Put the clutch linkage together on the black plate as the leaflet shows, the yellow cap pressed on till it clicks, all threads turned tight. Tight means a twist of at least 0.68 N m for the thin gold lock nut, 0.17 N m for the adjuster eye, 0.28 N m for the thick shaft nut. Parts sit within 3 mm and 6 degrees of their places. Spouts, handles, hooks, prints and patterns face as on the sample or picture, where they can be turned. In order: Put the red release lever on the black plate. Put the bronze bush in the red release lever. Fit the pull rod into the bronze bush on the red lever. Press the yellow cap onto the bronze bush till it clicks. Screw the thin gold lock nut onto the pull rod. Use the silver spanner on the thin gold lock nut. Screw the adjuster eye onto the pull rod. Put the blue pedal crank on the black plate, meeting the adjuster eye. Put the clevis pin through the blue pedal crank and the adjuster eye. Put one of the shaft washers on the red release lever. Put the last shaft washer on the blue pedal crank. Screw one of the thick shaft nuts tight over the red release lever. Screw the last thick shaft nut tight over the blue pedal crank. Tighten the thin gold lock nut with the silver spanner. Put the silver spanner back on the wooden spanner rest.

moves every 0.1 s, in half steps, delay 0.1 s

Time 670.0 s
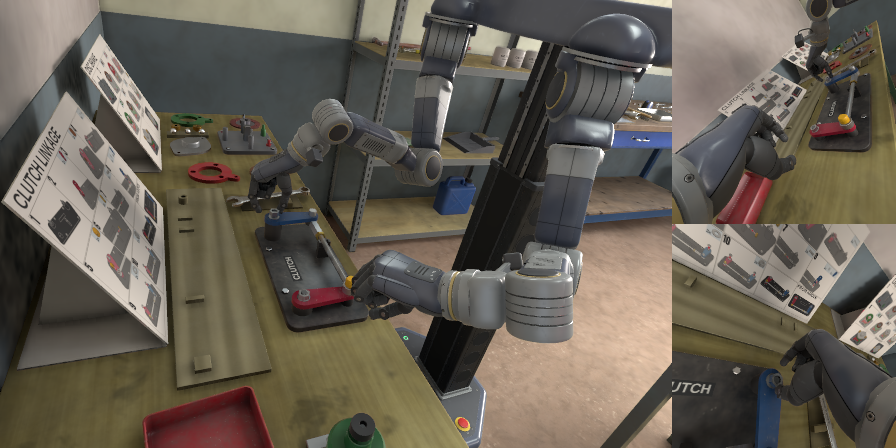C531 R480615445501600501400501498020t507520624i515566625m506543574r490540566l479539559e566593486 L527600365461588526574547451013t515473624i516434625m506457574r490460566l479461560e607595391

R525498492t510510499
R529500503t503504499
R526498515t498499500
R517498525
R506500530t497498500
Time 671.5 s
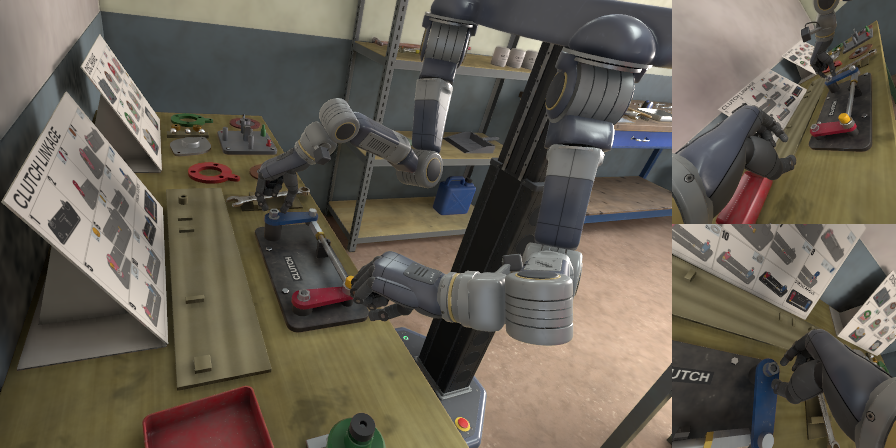C531 R483614450500600500400500498013t515527624i515567625m506543574r490540566l479539559e568596491 L527600364461588526574547451013t515473624i516434625m506457574r490460566l479461560e608595391

R481500486
R493500477
R499498472
R507500469t507505500
R515500472t511506500
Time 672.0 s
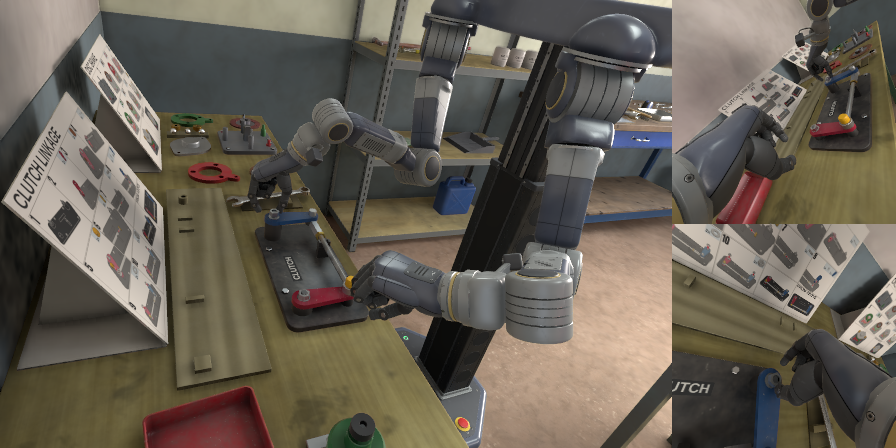C531 R480614446501600501400501499018t506522624i515567625m506543574r490540566l479539559e565594487 L527600365461588526574547451013t515473624i516434625m506457574r490460566l479461560e607595391

R523498482t513509500
R527498498t508508499e518504508
R530498509t501502500e520506511
R522498521t497499500
R510500529
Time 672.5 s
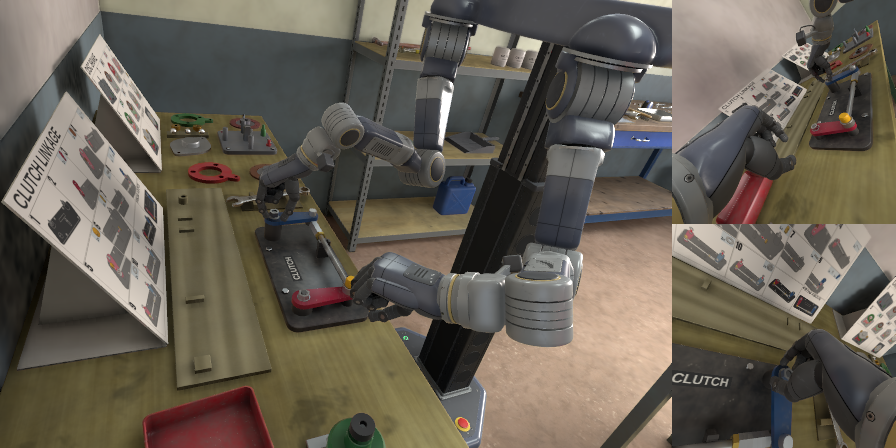C531 R486614443500600500400500498011t519529624i515567625m506543574r490540566l479539559e569595489 L527601364461588526574547451013t515473624i516434625m506457574r490460566l479461560e608595391

R501500534t497498500
R498500538i499495500
R489500526i499493499
R479500513i500494499
R473498502i500498500
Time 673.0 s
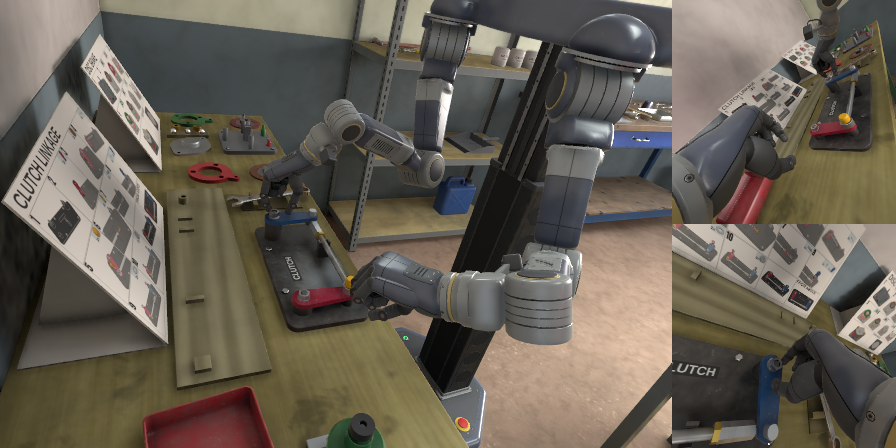C531 R484614450500600500400500498013t515527624i515567625m506543574r490540566l479539559e569596491 L527600365461588526574547451013t515473624i516434625m506457574r490460566l479461560e608595391

R472500496i500501500
R481500486
R494500479i500501500
R499498472t503503500
R505498470t507505500
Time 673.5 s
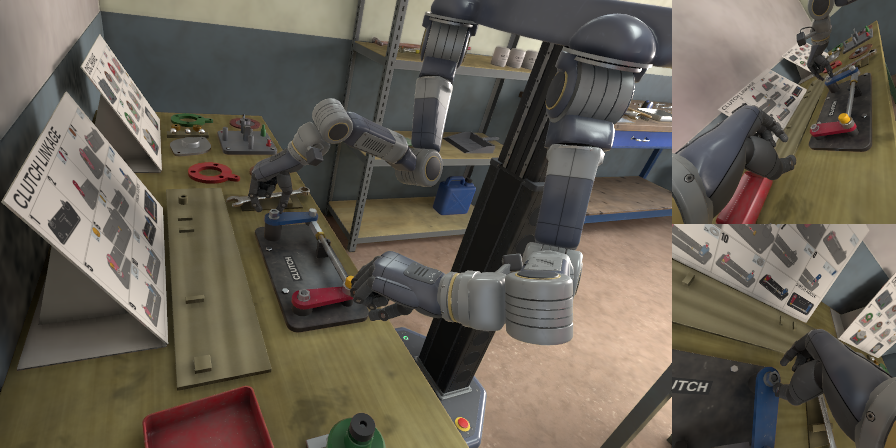C531 R480615447501600501400501499017t508523624i515567625m506543574r490540566l479539559e566594486 L527600365461588526574547451013t515473624i516434625m506457574r490460566l479461560e607595391

R515498474t511507500
R523498482t512510499
R527500498t507508499
R528498510t500501500
R522498521t497498500
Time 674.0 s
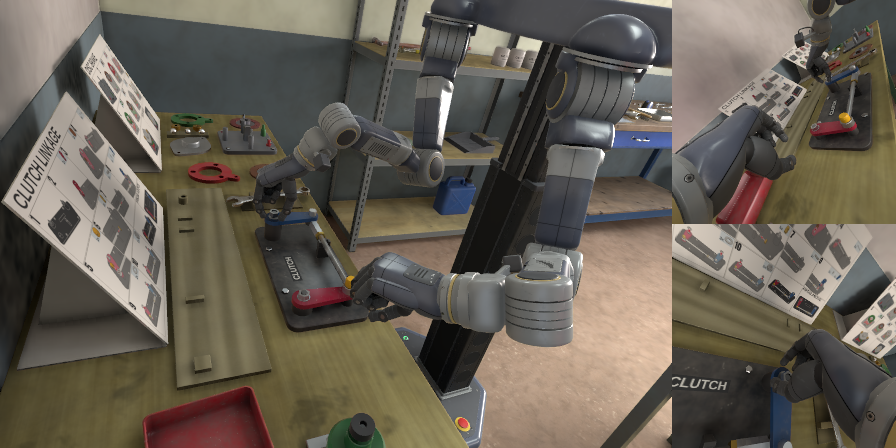C531 R485615442500600501400500498011t519530624i515567625m506543574r490540566l479539559e568595488 L527601364461588526574547451013t515473624i516434625m506457574r490460566l479461560e608595391

R511498528
R503502533t498498500
R497502534i500494499
R489500526i500493499
R480498515i500494499
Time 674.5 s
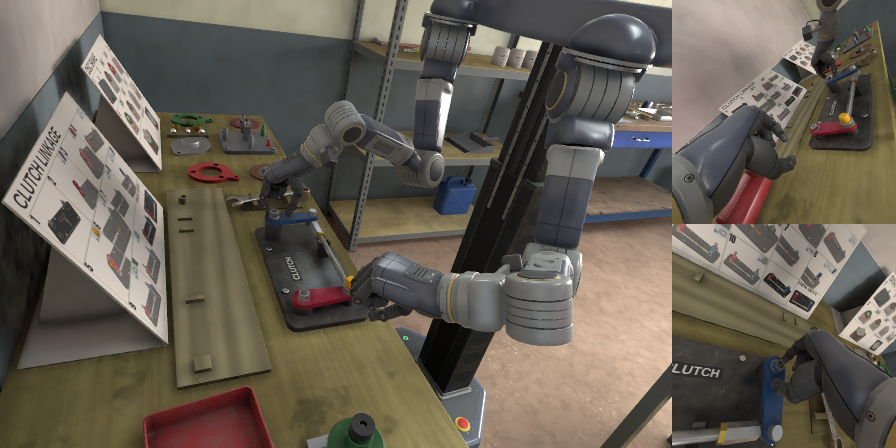C531 R486615448500600500400500498015t516527624i515570626m506543574r490540566l479539559e569596492 L527601364461588526574547451013t515473624i516434625m506457574r490460566l479461560e608595391

R473498502i500499500
R474500494
R481500486
R494500479i500501500
R499498472
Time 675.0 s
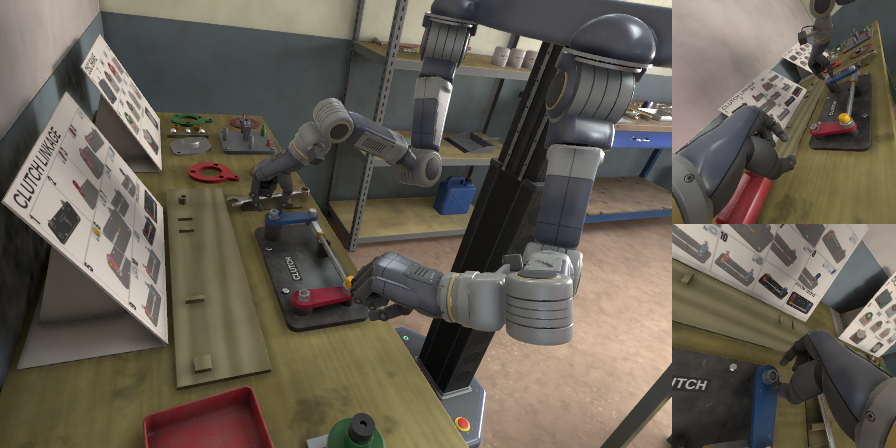C531 R480615448501600501400501498017t511523624i515566625m506543574r490540566l479539559e566594487 L527600364461588526574547451013t515473624i516434625m506457574r490460566l479461560e608595391

R505498470t506505500
R515498474t510507500
R522498485t511510500e515500500
R528500499t506508499e518504508
R530498509t500501500
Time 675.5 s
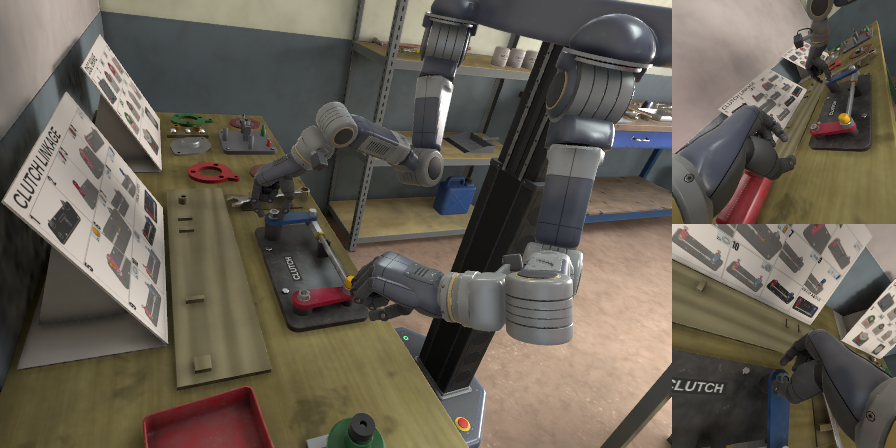C531 R483615442500600501400500498012t517528624i515567625m506543574r490540566l479539559e568594487 L527601364461588526574547451013t515473624i516434625m506457574r490460566l479461560e608595391

R521498520t497498500
R511498526
R501502534
R496502538i499495499
R490500528i499493499
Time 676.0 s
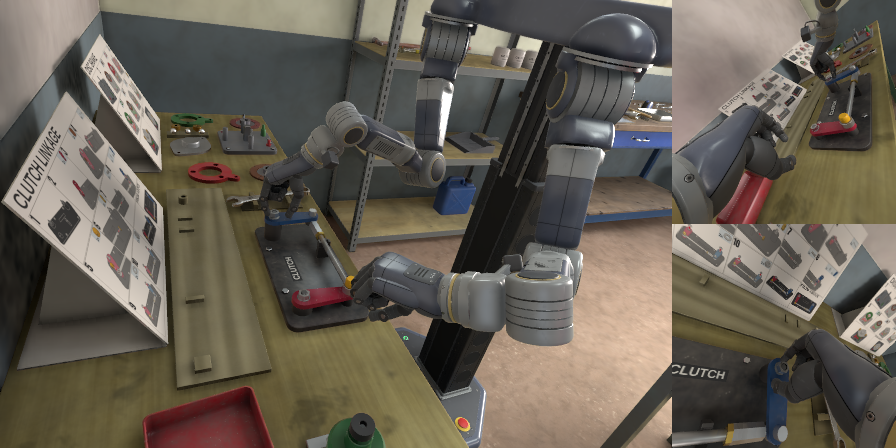C531 R486615447500600500400500498015t515527624i515571626m506543574r490540566l479539559e570596492 L527601364461588526574547451013t515473624i516434625m506457574r490460566l479461560e608595391

R479498513i500494499
R473498502i500498500
R472500496i500501500
R481500486
R493500477
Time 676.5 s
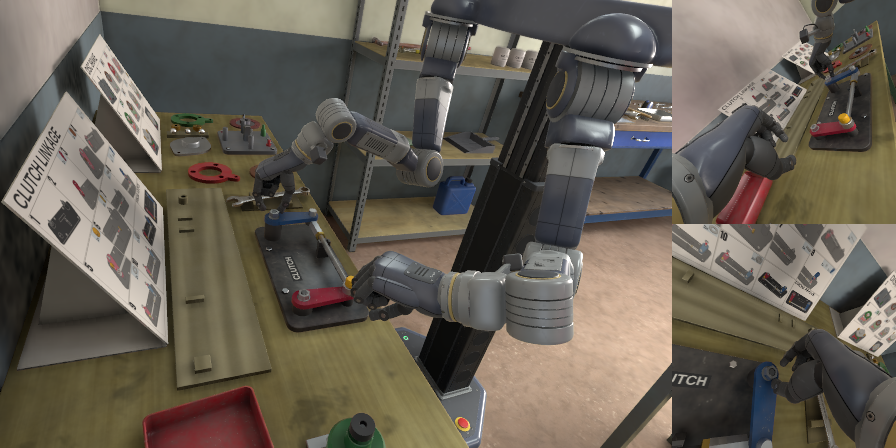C531 R480615449501600501400501498015t514525625i515566625m506543574r490540566l479539559e566594488 L527601364461588526574547451013t515473624i516434625m506457574r490460566l479461560e608595391

R499498472
R505498470t507505500
R515498474t511507500
R524498484t512510499
R527500498t507509498
